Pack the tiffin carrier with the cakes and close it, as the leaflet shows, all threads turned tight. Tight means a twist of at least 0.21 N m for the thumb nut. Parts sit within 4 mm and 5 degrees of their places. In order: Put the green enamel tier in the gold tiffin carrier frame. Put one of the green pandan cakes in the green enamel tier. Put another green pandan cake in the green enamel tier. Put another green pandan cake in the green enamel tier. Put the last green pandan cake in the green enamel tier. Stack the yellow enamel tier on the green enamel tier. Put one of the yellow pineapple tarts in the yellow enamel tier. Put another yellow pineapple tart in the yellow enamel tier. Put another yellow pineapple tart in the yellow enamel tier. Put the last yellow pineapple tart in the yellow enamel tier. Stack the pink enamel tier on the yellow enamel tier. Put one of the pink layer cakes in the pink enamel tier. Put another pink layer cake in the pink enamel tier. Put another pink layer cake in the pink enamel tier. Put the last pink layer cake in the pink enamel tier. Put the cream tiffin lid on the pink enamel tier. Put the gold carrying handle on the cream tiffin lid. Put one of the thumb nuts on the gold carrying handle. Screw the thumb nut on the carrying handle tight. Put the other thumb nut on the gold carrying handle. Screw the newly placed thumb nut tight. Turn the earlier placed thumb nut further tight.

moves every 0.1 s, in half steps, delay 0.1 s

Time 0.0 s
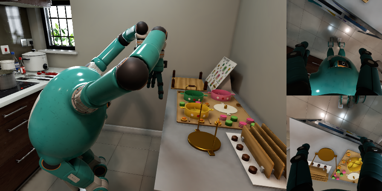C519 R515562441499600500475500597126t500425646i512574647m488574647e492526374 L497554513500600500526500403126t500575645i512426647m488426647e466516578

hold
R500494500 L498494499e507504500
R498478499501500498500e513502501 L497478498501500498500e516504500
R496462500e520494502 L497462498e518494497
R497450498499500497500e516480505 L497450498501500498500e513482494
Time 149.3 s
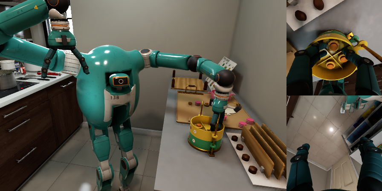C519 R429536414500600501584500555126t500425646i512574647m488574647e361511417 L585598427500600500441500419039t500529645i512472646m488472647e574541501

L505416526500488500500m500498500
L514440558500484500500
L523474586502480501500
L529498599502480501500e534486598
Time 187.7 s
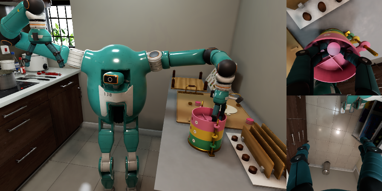C519 R390536448500600501600500508126t500425646i512574647m488574647e333510483 L584589427500600500441500419028t500523645i512476646m488480646e595530501

Lt500502500i500496500m500496500
Lt500502500
Lt500502500i500499500m500497500
Lt500502500i500501500
Lm500498500
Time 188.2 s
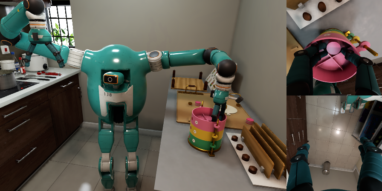C519 R390536448500600501600500508126t500425646i512574647m488574647e333510483 L584589427500600500441500419035t500526645i512473646m488475646e595530501

hold
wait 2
L500472500t500505500i500496500m500496500
L502444501
L510422506500492500500
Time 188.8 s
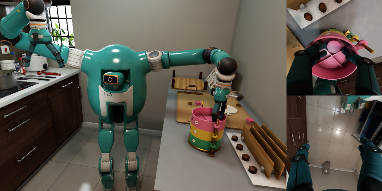C519 R390536448500600501600500508126t500425646i512574647m488574647e333510483 L585585427500600500441500419040t500529645i512472646m488472646e595530501

L522418518500486500500
L550440537500480500500
L575476554500478500500
L584502562502476501500
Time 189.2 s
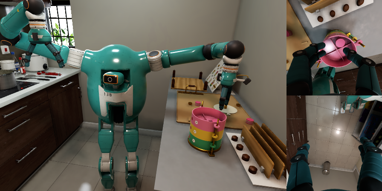C519 R390537448500600501600499508126t500425646i512574647m488574647e333510483 L592571433500600500451500413045t500532645i512470646m488470646e595525505

L584514562500476500500
L580524560500476500500
L581532559500476500500
L580540558500476500500
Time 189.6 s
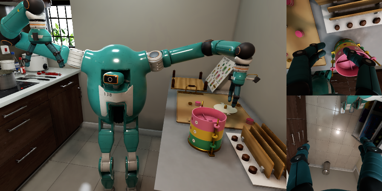C519 R390536448500600501600499508126t500425646i512574647m488574647e333510483 L611574447500600500468500405045t500532645i512470646m488470646e596521518

L577544558500476500500
L575548557501476498500
L574550556501476498500
L574550556500476500500
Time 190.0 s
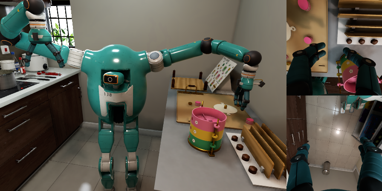C519 R390536448500600501600499508126t500425646i512574647m488574647e333510483 L628584459500600500486500401045t500532645i512470646m488470646e596519525

L574552556500476500500
L575552554501476498500
L575554554501476498500
L573552553498476499500
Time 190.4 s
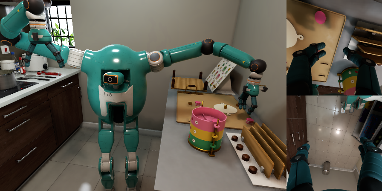C519 R390536448500600501600499508126t500425646i512574647m488574647e333510483 L644596471500600500505500400045t500532645i512470646m488470646e596520526

L570550554498478499500
L557540544501482498500
L542528530501488498500
L521514515501494498500
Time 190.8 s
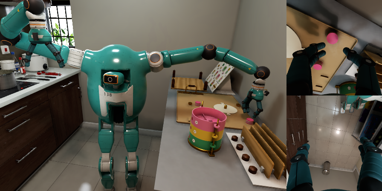C519 R390536448500600501600500508126t500425646i512574647m488574647e333510483 L658605481500600500520500402045t500532645i512470646m488470646e598527522

hold
L500500500
hold
L500504500
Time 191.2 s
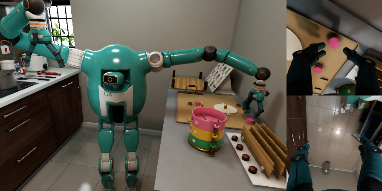C519 R390536448500600501600500508126t500425646i512574647m488574647e333510483 L660607483500600500521500402045t500532645i512470646m488470646e599529521

L500522500
L502538501500498500500
L502544501
L500540500
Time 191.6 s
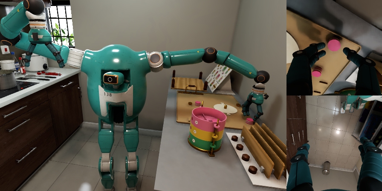C519 R390536448500600501600500508126t500425646i512574647m488574647e333510483 L660612483500600500522500402045t500532645i512470646m488470646e599532520

L500524500
hold
hold
hold
Lt500496500i500505500m500505500
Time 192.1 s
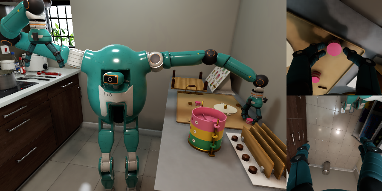C519 R390536448500600501600500508126t500425646i512574647m488574647e333510483 L660616483500600500522500402045t500532645i512470646m488470646e599534519

hold
Lt500496500
Lt500496500i500504500m500505500
Lt500496500i500504500m500505500
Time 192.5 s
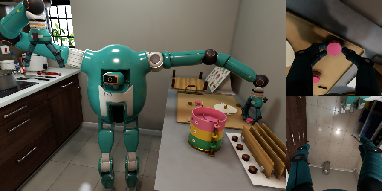C519 R390536448500600501600500508126t500425646i512574647m488574647e333510483 L660616483500600500522500402037t500528645i512474646m488474646e599534519

Lt500496500i500504500
Lt500501500i500499500m500505500
Li500499500m500505500
Lt500499500i500501500m500501500
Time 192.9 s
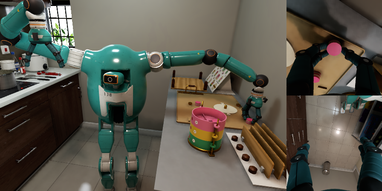C519 R390536448500600501600500508126t500425646i512574647m488574647e333510483 L660616483500600500522500402033t500527646i512475647m488479647e599534519

Lt500494498i500504499m500501499
Lm500500499
Lt500495499
L498486496i500504499m500503499
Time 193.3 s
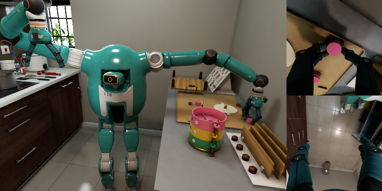C519 R390536448500600501600500508126t500425646i512574647m488574647e333510483 L660616483500600500522500402031t500525645i512476646m488479646e599534519

L494460494t500495499m500504499
L477444479499498502500i500505499
L448444455499496502500t500495499m500504499
L430450439t500495499
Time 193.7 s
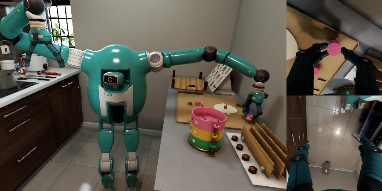C519 R390536448500600501600500508126t500425646i512574647m488574647e333510483 L656608479500600500523500403029t500524645i512477646m488480646e599530521

L425452434500496500500i500505499m500504499
L427454432t500494499
L427456432499496502500i500505499m500504499
L425456434m500505499
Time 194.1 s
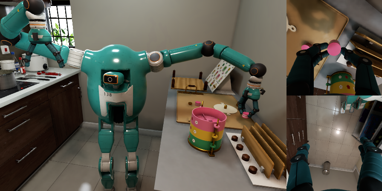C519 R390536448500600501600500508126t500425646i512574647m488574647e333510483 L640597465500600500526500403028t500524645i512477646m488480646e597523524

L427454435502496501500t500494498i500506499
L425454434m500505499
L425456434499496502500t500493498m500505499
L425456434
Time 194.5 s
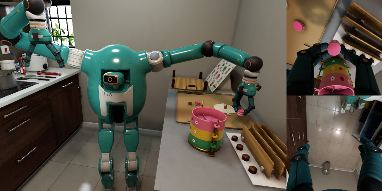C519 R390536448500600501600500508126t500425646i512574647m488574647e333510483 L624587451500600500528500404026t500523645i512478646m488481646e597523520

L425454434500498500500i500506498
L425454434500496500500t500493498m500506498
L424454433500496500500
L425456434500496500500e488504434
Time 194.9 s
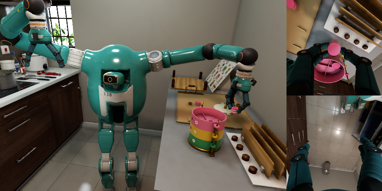C519 R390536448500600501600500508126t500425646i512574647m488574647e333510483 L607577436500600500531500405026t500523645i512479646m488481646e597525511

L425456434t500492498i500506499e483502431
L423458435500498500500
L421462438500496500500
L415464439500496500500
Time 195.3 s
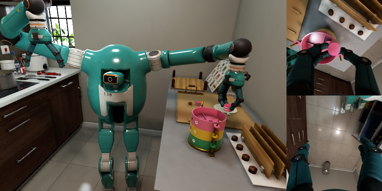C519 R390536448500600501600500508126t500425646i512574647m488574647e333510483 L590568422500600500534500406025t500522645i512479646m488482646e593527496

L414468441500496500500
L412474444500496500500
L408478447500496500500e457486436
L406484450e454478442
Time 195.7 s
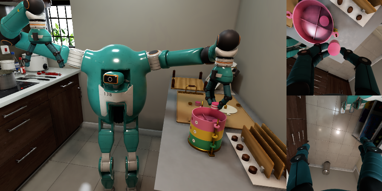C519 R390536448500600501600500508126t500425646i512574647m488574647e333510483 L571561409500600500537500407025t500522645i512479647m488482646e585526481

L403490455499496502500
L399494458499496502500
L400498461500496500500e446484451
L402504462e444482454
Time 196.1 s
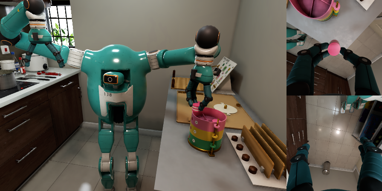C519 R390536448500600501600500508126t500425646i512574647m488574647e333510483 L549559400500600500539500408025t500522645i512479647m488482646e574524468

L403514463498496499500
L423532472
L458544484499498502500
L487540494
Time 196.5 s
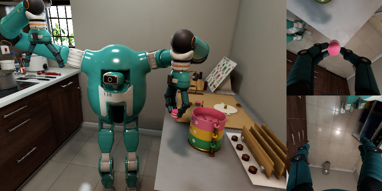C519 R390537448500600501600500508126t500425646i512574647m488574647e333510483 L530564393500600500541500409025t500522645i512479647m488482646e562522458

L498520499
hold
hold
B500500501
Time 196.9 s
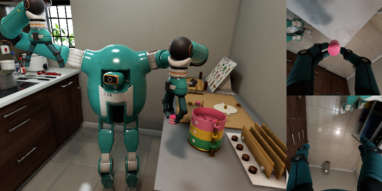C519 R390536448500600501600500508126t500425646i512574647m488574647e333510483 L529568392500600500542500409025t500522645i512479647m488482646e562525458

B500500508
B501499521
B502498535
Lt500493498i500507498 B502498548
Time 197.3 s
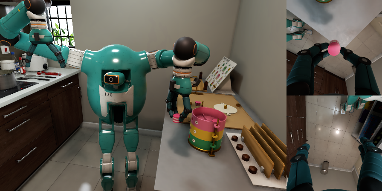C519 R394536445500600501599500512126t500425646i512574647m488574647e334510479 L535568395500600499545500411025t500522645i512479647m488482646e564525460

B503498559
B503498566
B503498570
B503497571
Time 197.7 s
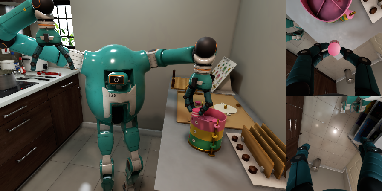C519 R409536433500600501595500530126t500425646i512574647m488574647e343510457 L557568410500600499561500421025t500522645i512479646m488482646e573525478

B503497569
B503498562
B503498554
B502498543
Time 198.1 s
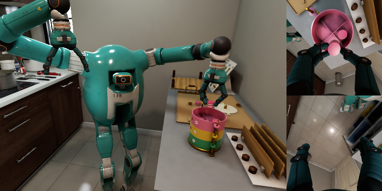C519 R428536423500600501587500549126t500425646i512574647m488574647e359510433 L577568431500600499576500435025t500522645i512479646m488482646e580525501

B501499530
B501500515
hold
hold
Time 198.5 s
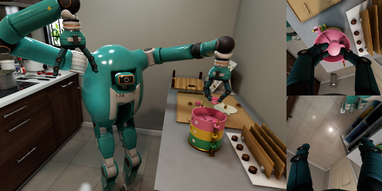C519 R436536421500600501583500556126t500425646i512574647m488574647e368510423 L584568440500600499581500441025t500522645i512479646m488482646e581525513

hold
hold
hold
hold
L501528503
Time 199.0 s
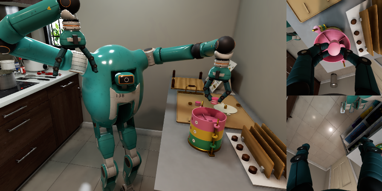C519 R435536421500600501583500555126t500425646i512574647m488574647e368510423 L584568440500600499581500441025t500522645i512479646m488482646e581525512

L501556505
L503570507
L502566504500498500500
L501558503
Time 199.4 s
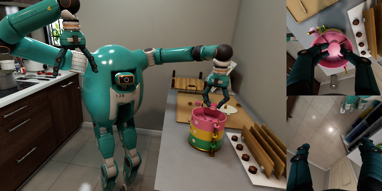C519 R436537421500600501583500555126t500425646i512574647m488574647e368510423 L584578440500600500581500441025t500522645i512479646m488482646e583529514

L497544501
L498530499
L500518500
hold
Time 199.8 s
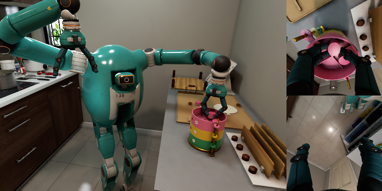C519 R436536421500600501583500555126t500425646i512574647m488574647e368510423 L584588441500600500581500442025t500522645i512479646m488482646e584534515

hold
hold
L500500500t500497499i500504499m500503500
Lt500501500i500501500m500501500
L501500498t500502500i500498500m500498500
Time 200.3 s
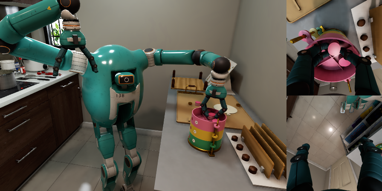C519 R436536421500600501583500555126t500425646i512574647m488574647e368510423 L585589441500600500581500442025t500522645i512479646m488481646e584535515

Lt500502500i500497500m500497500
Lt500503500i500496500m500496500
Li500497500
Lm500498500
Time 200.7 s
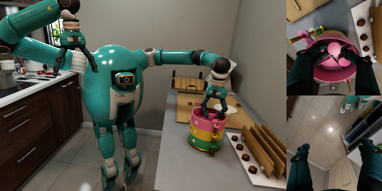C519 R436536421500600501583500555126t500425646i512574647m488574647e368510423 L585589440500600500581500441031t500525645i512476647m488479646e584535515

Lm500497500
Li500499500m500497500
Lm500497500
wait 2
L500472500t500505500i500496500m500495500
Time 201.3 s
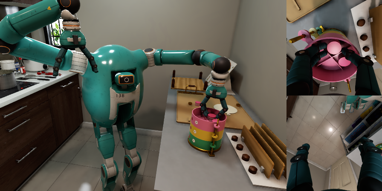C519 R436536421500600501583500555126t500425646i512574647m488574647e368510423 L585589440500600500581500441036t500527645i512474647m488474646e584535515

L501444503
L508422510500502500500t500504500
L517420522
L537460548500504500500
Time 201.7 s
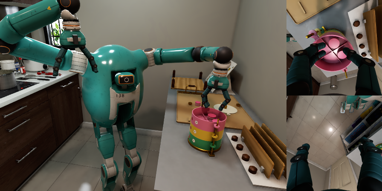C519 R435536421500600501583500555126t500425646i512574647m488574647e368510423 L586576442500600500581500441044t500532645i512470647m488470647e583530515

L552512569500506500500
L558540577502506501500
L558546577502506501500
L557548576500506500500
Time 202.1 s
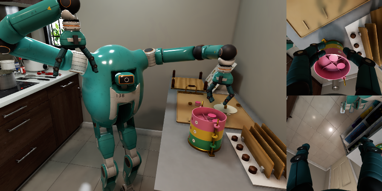C519 R436536421500600501583500555126t500425646i512574647m488574647e368510423 L597578457500600500578500438045t500532645i512470647m488469647e588529528

L557548576500506500500
L557550576500506500500
L558550575500506500500
L558550575500504500500
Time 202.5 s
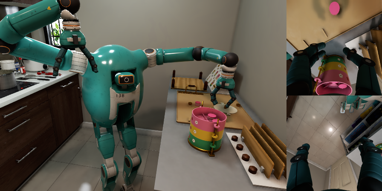C519 R436536421500600501583499555126t500425646i512574647m488574647e368510423 L610589473500600500575500434045t500532645i512470647m488469647e591533544

L558548575500504500500
L557548576500506500500
L553548572500506500500
L537546551500504500500
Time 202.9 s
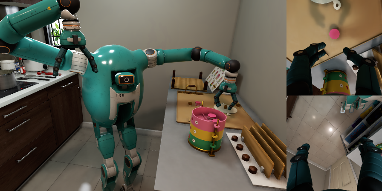C519 R436536421500600501583499555126t500425646i512574647m488574647e368510423 L622600490500600500572500431045t500532645i512470647m488469647e591535556

L520542529
L508526510500502500500
L503508502
L500500500
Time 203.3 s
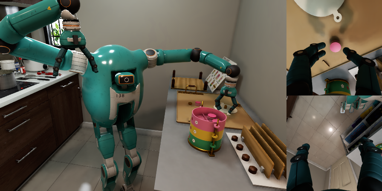C519 R436536420500600501583500555126t500425646i512574647m488574647e368510423 L627607496500600500571500429045t500532645i512470647m488469647e591537560

hold
L500504500
L500520493e502502489
L500536488
L499542490501500498500
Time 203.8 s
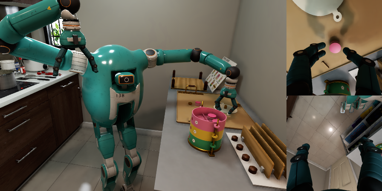C519 R436536421500600501583500555126t500425646i512574647m488574647e368510423 L627610495500600500571500429045t500532645i512470647m488469647e591537559

L499540497
L500524500
hold
hold
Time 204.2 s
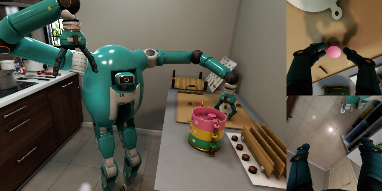C519 R436536421500600501583500555126t500425646i512574647m488574647e368510423 L627617494500600500571500430045t500532645i512470647m488469647e591541557

hold
Lt500495500i500505500m500505500
hold
Lt500495500i500505500m500505500
Lt500495500i500505500m500505500
Lt500495500i500505500m500505500
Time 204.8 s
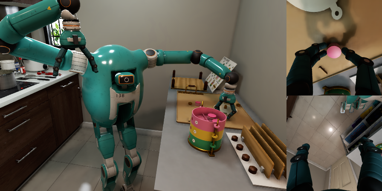C519 R436536421500600501583500555126t500425646i512574647m488574647e368510423 L627617494500600500571500430036t500527645i512474647m488474646e591541557

Lt500501500i500505500m500501500
Lt500501500i500506500m500499500
Li500505500
Li500506500
